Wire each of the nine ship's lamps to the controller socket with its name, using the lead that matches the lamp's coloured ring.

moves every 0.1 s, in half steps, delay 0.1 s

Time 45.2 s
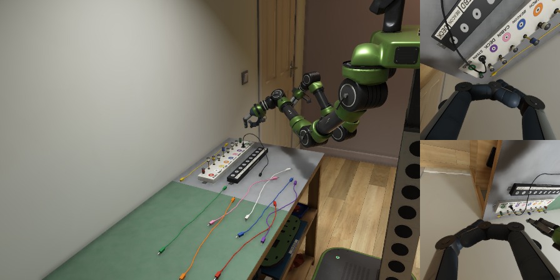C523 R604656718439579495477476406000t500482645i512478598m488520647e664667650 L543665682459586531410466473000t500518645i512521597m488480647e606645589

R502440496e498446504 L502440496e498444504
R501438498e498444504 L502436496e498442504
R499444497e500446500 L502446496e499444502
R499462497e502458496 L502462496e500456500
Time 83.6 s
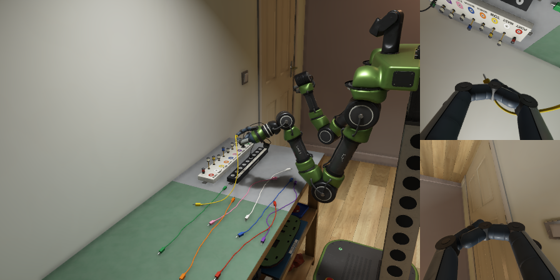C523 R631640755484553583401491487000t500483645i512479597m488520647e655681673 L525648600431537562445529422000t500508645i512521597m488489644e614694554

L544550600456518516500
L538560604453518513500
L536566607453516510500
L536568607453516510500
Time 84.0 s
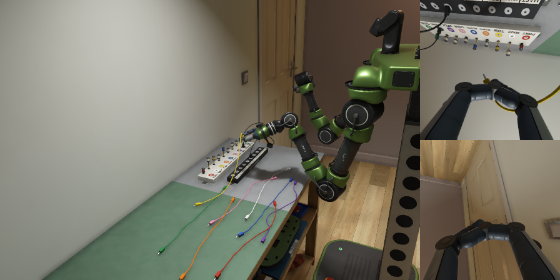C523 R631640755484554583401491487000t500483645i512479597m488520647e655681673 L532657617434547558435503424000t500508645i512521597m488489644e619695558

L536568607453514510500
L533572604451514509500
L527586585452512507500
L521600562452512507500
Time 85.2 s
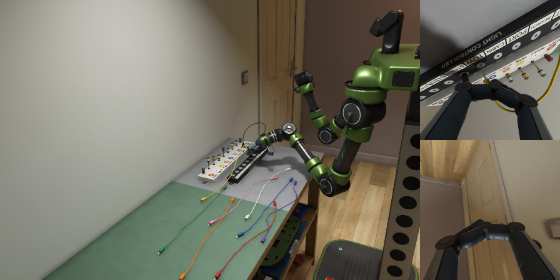C523 R631640755484554583401491487000t500483645i512479597m488520647e655681673 L539688641435568533428457446000t500508645i512521597m488489644e624694563

L502528496496500500500
L501528498
L501518498
hold
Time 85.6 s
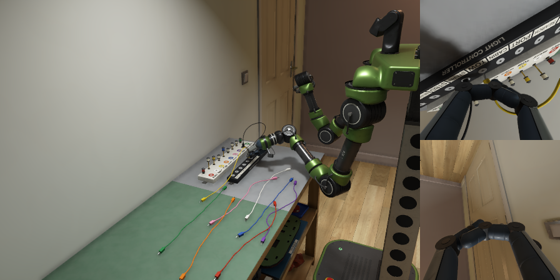C523 R631640755484554583401491487000t500483645i512479597m488520647e655681673 L539692641435569531428456447000t500508645i512521597m488489644e624695562

hold
hold
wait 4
L499500497
L496504498
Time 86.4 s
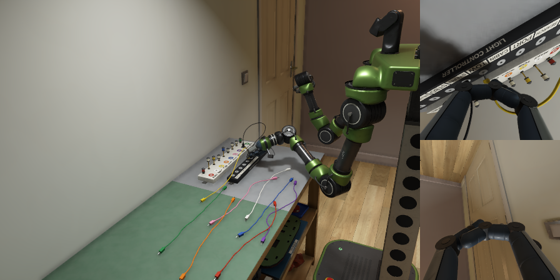C523 R631640755484554583401491487000t500483645i512479597m488520647e655681673 L539692641435569531428456447000t500508645i512521597m488489644e624695562

L495506502
L494506504
L493506505
L494506504
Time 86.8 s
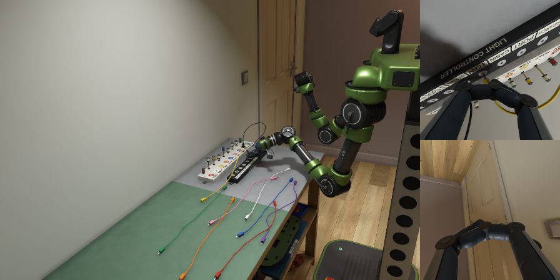C523 R631640755484554583401491487000t500483645i512479597m488520647e655681673 L538694642435569531428456447000t500508645i512521597m488489644e624695562

L497506501499500502500
L499508497
L502512496
L502514496
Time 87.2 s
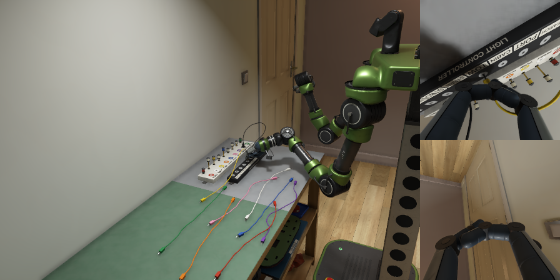C523 R631640755484554583401491487000t500483645i512479597m488520647e655681673 L537695642434569531428455447000t500508645i512521597m488489644e624695562

L502512496
hold
hold
hold
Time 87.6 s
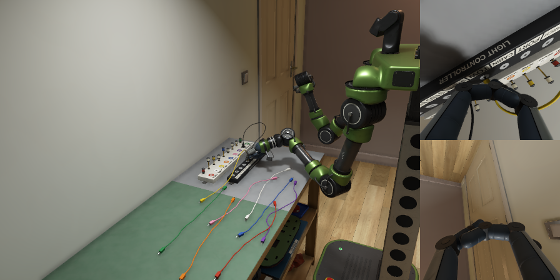C523 R631640755484554583401491487000t500483645i512479597m488520647e655681673 L538696642434569531428455447000t500508645i512521597m488489644e624695561

L499506497
L499508497
hold
hold
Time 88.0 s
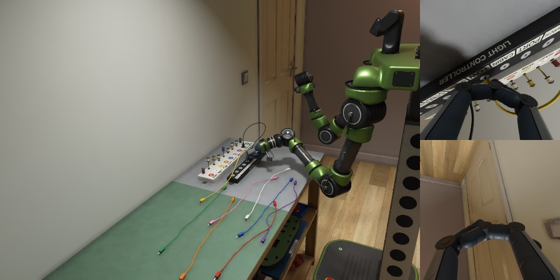C523 R632640755484554583401491487000t500483645i512479597m488520647e655681673 L538696642434568531428455447000t500509645i512521597m488489644e624695561

hold
Lt500515500m500491499
Lt500513499m500492498
Lt500512498m500492498
Lt500506500m500490501
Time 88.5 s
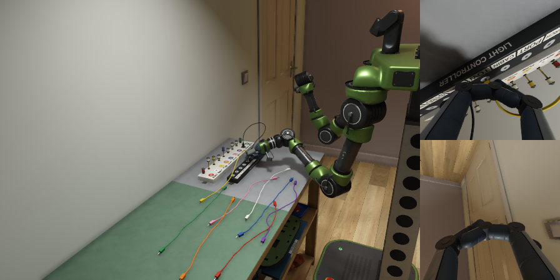C523 R631640755484554583401491487000t500483645i512479597m488520647e655681673 L537697642434569531428455447001t500520644i512521597m488482642e624695561

Lt500499501m500496503
Lt500496502m500500503
Lm500502503
Lm500502502
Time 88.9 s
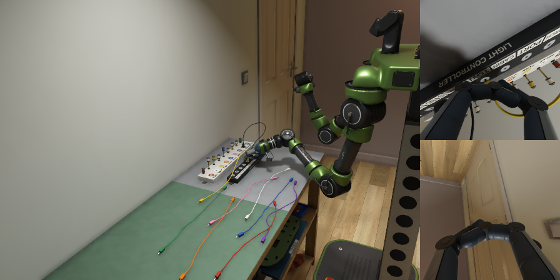C523 R631640755484554583401491487000t500483645i512479597m488520647e655681673 L537697642434569531428455447002t500519646i512521597m488479645e624695561

hold
Lt500499500
Lm500501500
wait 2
L500492500496500487500
L500486500493498474500
